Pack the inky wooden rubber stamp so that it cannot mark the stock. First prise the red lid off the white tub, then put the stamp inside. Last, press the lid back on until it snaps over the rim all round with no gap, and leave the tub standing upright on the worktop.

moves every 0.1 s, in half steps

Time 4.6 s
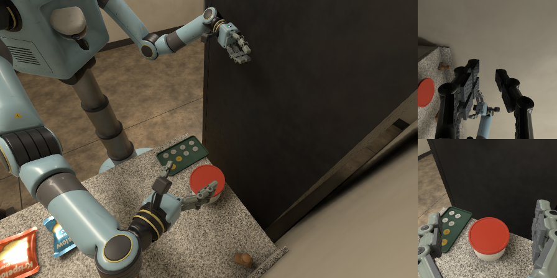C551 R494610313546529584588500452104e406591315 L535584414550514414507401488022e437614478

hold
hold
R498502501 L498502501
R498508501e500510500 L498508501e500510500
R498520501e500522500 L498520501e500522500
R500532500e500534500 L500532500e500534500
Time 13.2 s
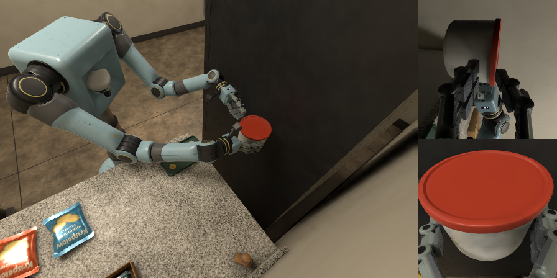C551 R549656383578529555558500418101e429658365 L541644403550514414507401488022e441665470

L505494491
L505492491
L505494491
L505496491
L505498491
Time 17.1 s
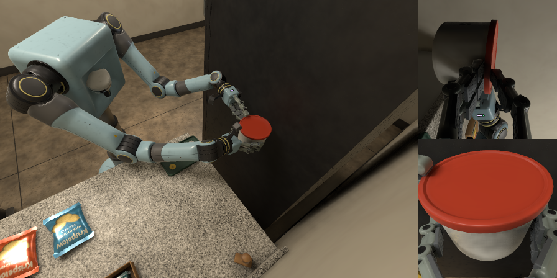C551 R549656383578529556558500418101e429658365 L544642399550514415507401487009e443662467

L495486504
L495486504
L495484504
L495482504
L495480504
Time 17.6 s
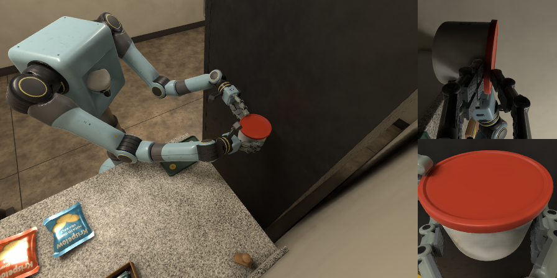C551 R549655384578528556558501419101e429658365 L544641399550515415507401487009e443662466

L497480505
hold
hold
L497498500
hold
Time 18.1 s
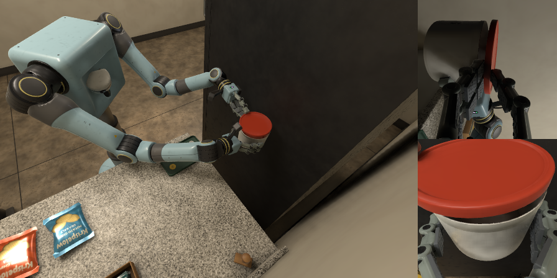C551 R550656383578529555558500418101e429658365 L543638399550514414507401488009e444662467

hold
L495478507
R497496497 L490458516
R487488474500496500500 L477456539
R475482450500490500500 L467472558
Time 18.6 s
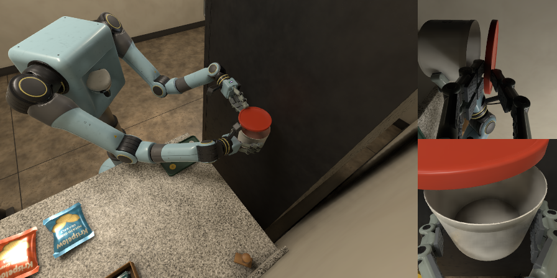C551 R549655381578529556558500419101e429658363 L541632403550514414507401488009e444662468

R461482426500486500500 L457484571
R452486415500484500500 L455488572
R446496410500482500500 L461494563
R442506413500482500500 L471496547
R439518415500482500500 L485498525
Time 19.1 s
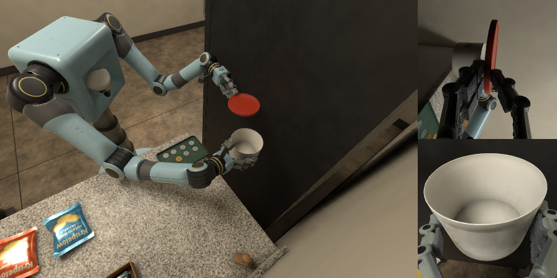C551 R537654361569530566569500427101e424657345 L532630419550514415507401488009e440669480

R435526419500482500500
R432530422502480499500
R428534427502480499500 L497500500
R426536431500480500500
R423540436498480501500
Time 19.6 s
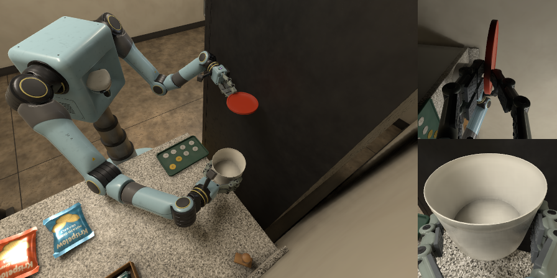C551 R520661342558529576580500439101e415656331 L531630420550514414507401488009e440669481

R419540442500480500500
R420540449500480500500
R439536462500484500500
R462530479500490500500
R482522494
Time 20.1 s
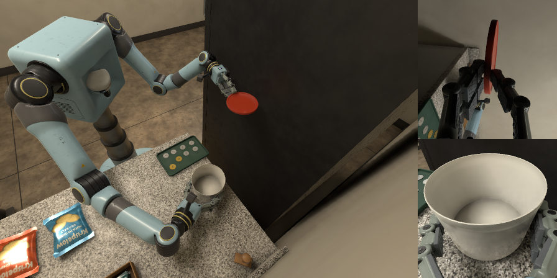C551 R504670331547529583587500451101e408655323 L531630420550514414507401488009e440669481

R494514499500498503510
R497506500
R500502500500500500500
hold
L500498500
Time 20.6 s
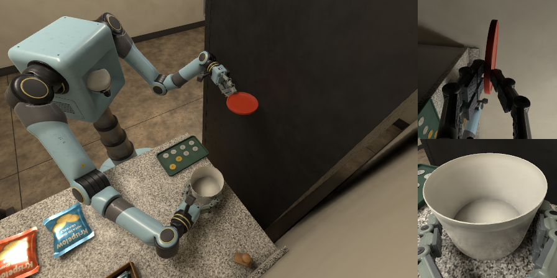C551 R503672331546529584587500452104e408655323 L531630420550514414507401488009e440669481

hold
hold
hold
R498498501
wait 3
R490494485
R482488468
R473482450
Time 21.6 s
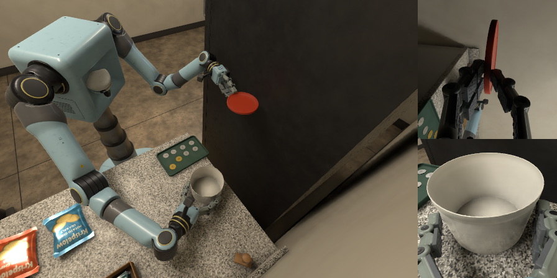C551 R502671328546529584587500451104e407654321 L531630420550514414507401488009e440669481

R471476441500502500460
R478462428495514504460
R491450419492526509460
R503448418489534512460
R513456420490536513461
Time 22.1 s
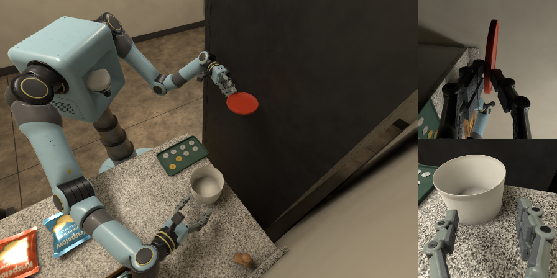C551 R498662310556536574579502439066e401649312 L531630420550514414507401488009e440669481

R518466427490538513500
R522472431489538512500
R523476440489538512500
R527480445490538510500
R531486452490538510500
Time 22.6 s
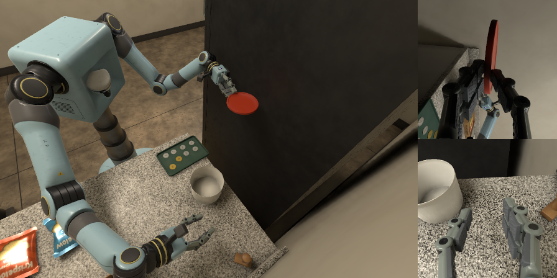C551 R504655293572548550555503417041e398645308 L531630420550514414507401488009e440669481

R532490456489536512500
R531492462489536512500
R532494466489538512500
R534496472489538512500
R535498477487538513500
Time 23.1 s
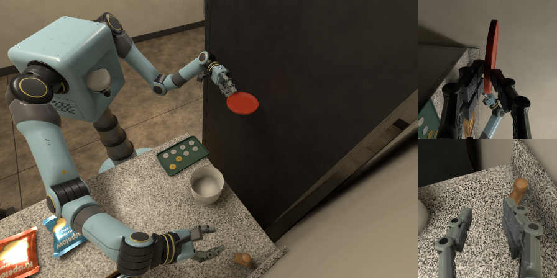C551 R512654283578559521526499404041e402644310 L531630420550514414507401488009e440669481

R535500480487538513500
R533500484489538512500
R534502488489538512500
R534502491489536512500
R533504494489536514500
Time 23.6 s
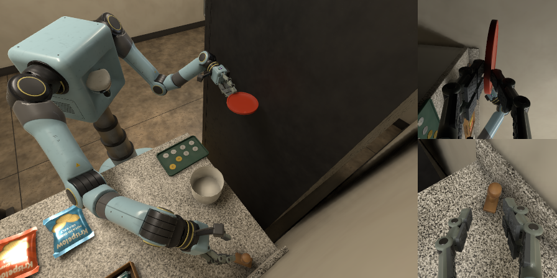C551 R520654279573568490495490401041e413645318 L531630420550514414507401488009e440669481

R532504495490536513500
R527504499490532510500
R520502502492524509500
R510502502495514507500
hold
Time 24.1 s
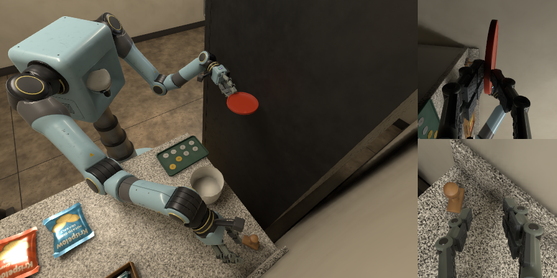C551 R526654278562572469473482405041e424642327 L531630420550514414507401488009e440669481

hold
hold
R511502517503496497511
R524506532509492495500
R538510547515488493500
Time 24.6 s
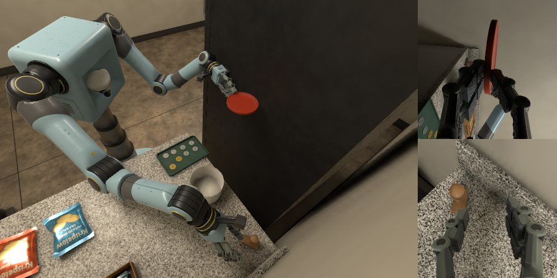C551 R529655281564572472475485404052e425642328 L531630420550514414507401488009e440669481

R545514549516486495500
R547524536512488496500
R544530516506494498500
R534534501
R527528496
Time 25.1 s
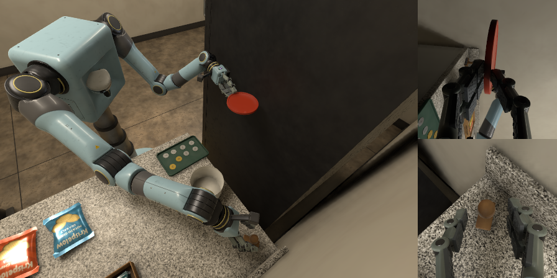C551 R540662288567572483482494402052e431635332 L531630420550514414507401488009e440669481

R521524494
R518518493
R509512495
hold
hold
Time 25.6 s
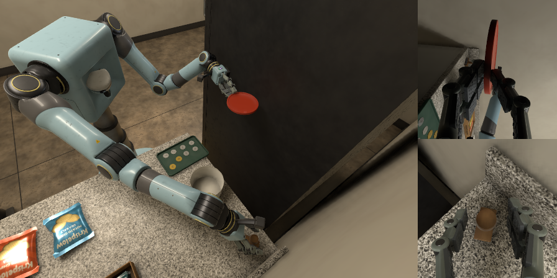C551 R544666287567572483482494402052e435630333 L531630420550514414507401488009e440669481

R500498500500500500460
R500500500
hold
hold
hold
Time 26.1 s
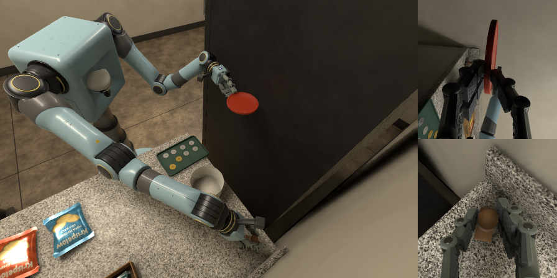C551 R544666287567572483482494402024e435629333 L531630420550514414507401488009e440669481

hold
hold
hold
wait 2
R497496500
hold
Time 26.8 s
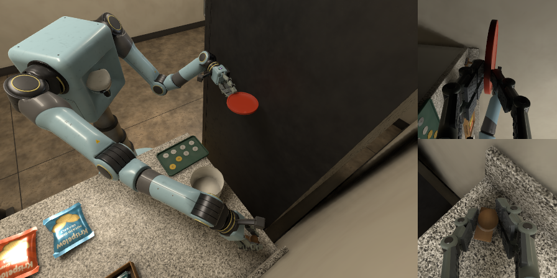C551 R543666286567572483482494402023e435629333 L531630420550514414507401488009e440669481

hold
hold
R497482505
R495466509500498500500
R494448518500488500500
R495442525500476500500
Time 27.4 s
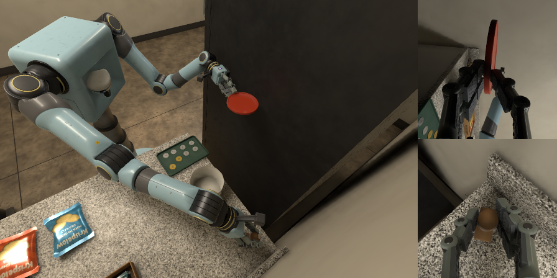C551 R543660288568572485485494401023e434631332 L531630420550514414507401488009e440669481

R489440537501466502500
R482442548501462502500
R471444559501462502500
R462448567501462502500
R454454576500462503500
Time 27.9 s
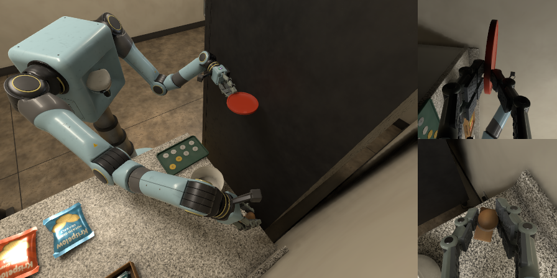C551 R537646300568573505514494401023e431633330 L531630420550514414507401488009e440669481

R449460580500462503500
R443468585500462503500
R438472586501460502500
R434478584503460503500
R432486581501462504500
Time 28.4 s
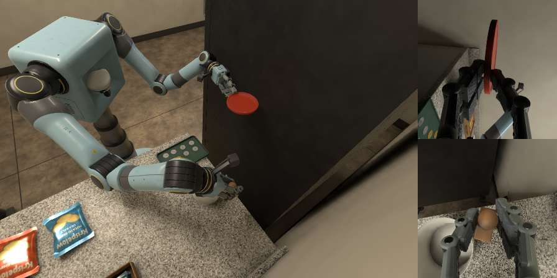C551 R523638321562574525544493411023e426641329 L531630420550514414507401488009e440669481

R430496579500462503500
R433504573500462503500
R443508557501466504500
R456510538503474503500
R475508520501486502500
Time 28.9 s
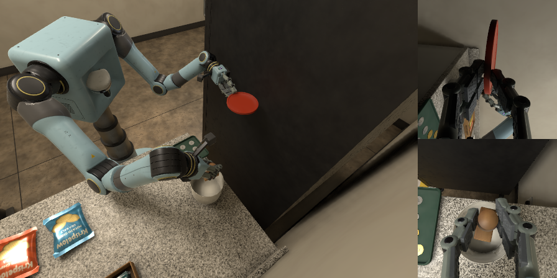C551 R508639336551575541568494426023e421647328 L531630420550514414507401488009e440669481

R491504508500494500500
hold
hold
hold
R497522500
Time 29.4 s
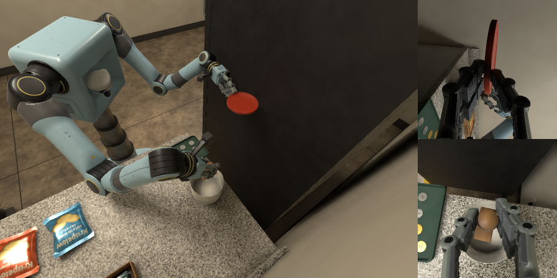C551 R507640337550576542569494428023e421648328 L531630420550514414507401488009e440669481

R500546500
R500570500
R500578500
R498578501
R500568500
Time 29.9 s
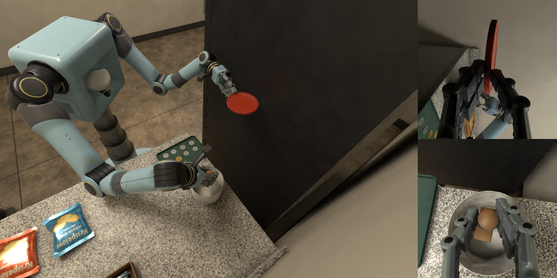C551 R507656337550575543570494428023e415656330 L531630420550514414507401488009e440669481

R499550498
R499534498
R497520500
R498512501500500500521
hold
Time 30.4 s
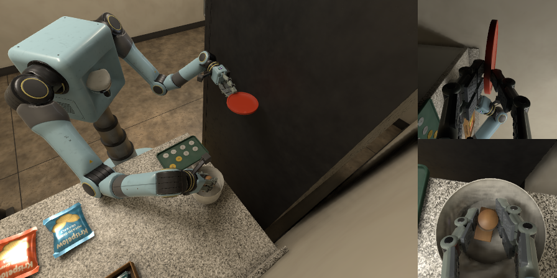C551 R507664337550575542569494428025e411659331 L531630420550514414507401488009e440669481

hold
hold
hold
hold
R498476501
R497450503500500500540
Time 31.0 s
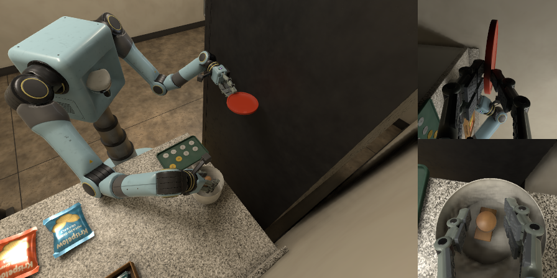C551 R507663337550575543569494428044e412659331 L531630420550514414507401488009e440669481

R494424499502498499540
R488418489505496496540
R477440459514492491540
R467472431523486487538
R461500413530482483500
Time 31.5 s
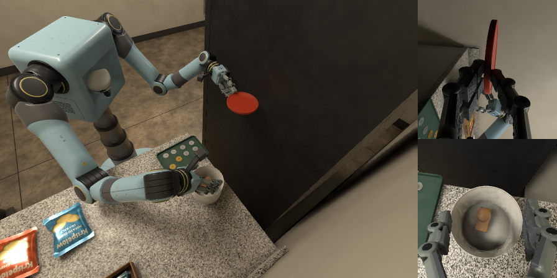C551 R503649330551569551573496432094e410651321 L531630420550514414507401488009e440669481

R462512415532482482500
R465524428531482480500
R472534443529482482500
R477548462529482482500
R482554478529484482500
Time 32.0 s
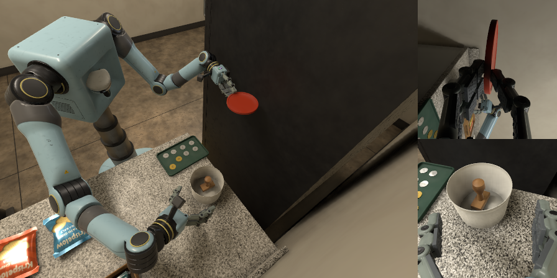C551 R495655314550544575583500445104e401647311 L531630420550514414507401488009e440669481

R489552496524486486500
R495540507517488489500
R498522510508492494500
hold
R498500501500500500500
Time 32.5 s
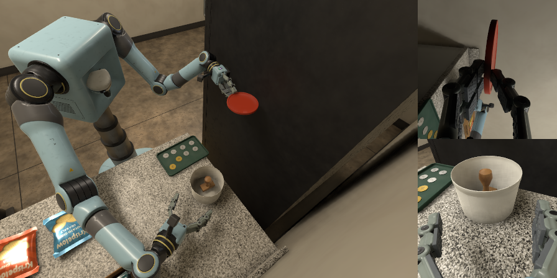C551 R494664314546529584588500452104e404648314 L531630420550514414507401488009e440669481

hold
hold
R500498500
R501500502
R511510517
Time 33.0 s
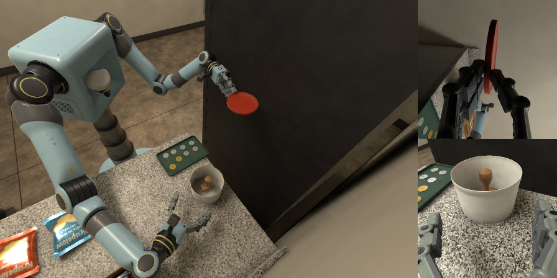C551 R494664314546529584588500452104e404648314 L531630420550514414507401488009e440669481

R520524535
R530534553
R531534557
R526526548
R518514535
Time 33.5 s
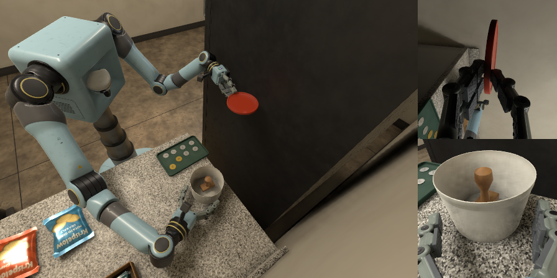C551 R501671326546529584588500452104e407653320 L531630420550514414507401488009e440669481

R513506526
R512502524
R513500523
R512500521
R506500513
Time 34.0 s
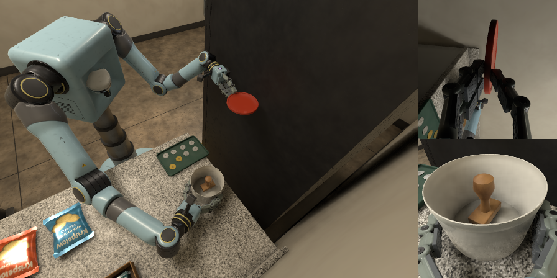C551 R504672331546529584588500452104e409655323 L531630420550514414507401488009e440669481

hold
hold
R500498500500500500460
R500498500500500500460
R500498500500500500460
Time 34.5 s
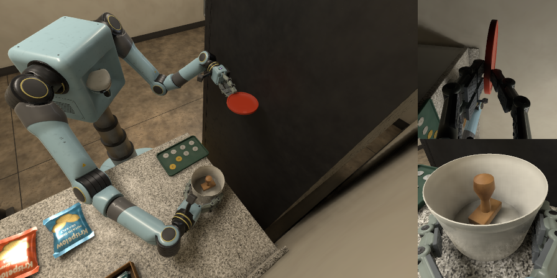C551 R504672332546529584588500452103e409655324 L531630420550514414507401488009e440669481

hold
hold
hold
R501486502
R511472507500502500500
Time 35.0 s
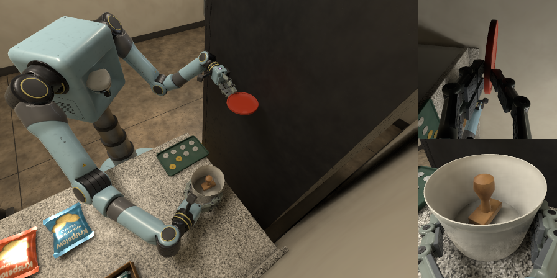C551 R505671332546529584588500452101e409655323 L531630420550514414507401488009e440669481

R537460524500506500500
R565460545500512500500
R579464562500514500500
R579468570500516500500
R575474573500518500500
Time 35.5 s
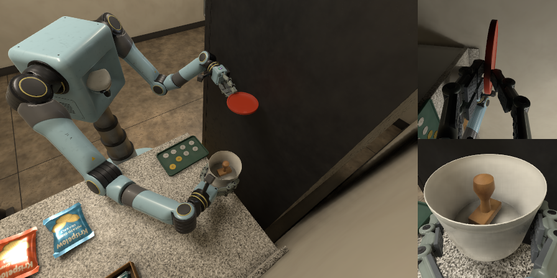C551 R521662344554529579582501443101e417654331 L531630420550514414507401488009e440669481

R573476577499518498500
R569482583499518498500
R566484585502518499500
R563486588502520499500
R560486587500522500500
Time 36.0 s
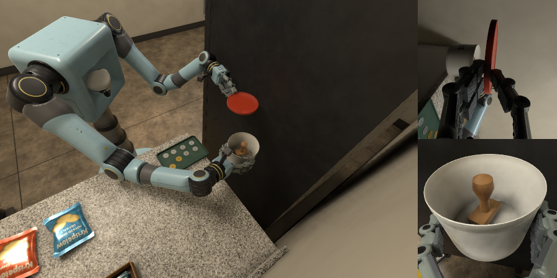C551 R538658365566529569572501431101e425656346 L531630420550514414507401488009e440669481

R557488590500524500500
R554488590500526500500 L500502497
R545490574499522498500 L510510484496500498500
R531492555499518498500 L521522465493500498500
R515496529502512499500 L528528455490500498500
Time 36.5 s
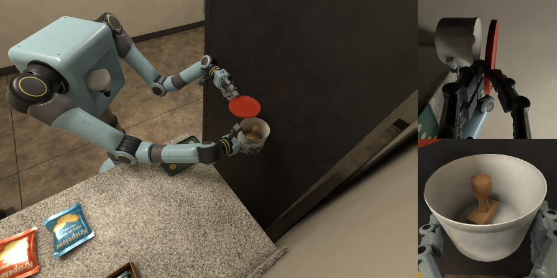C551 R549656383578529556558500419101e429658363 L534633415550511414506401491009e439669479

L526528456490500498500
L516516472
hold
hold
hold
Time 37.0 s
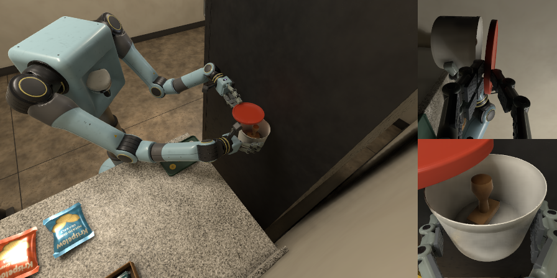C551 R550656383578529555557501418101e429659365 L537636411550507414505400495009e439668475

L498500501
L505506491499500498500
L515514475495500497500
L523520461491498495500
L523522458491498495500
L519520464
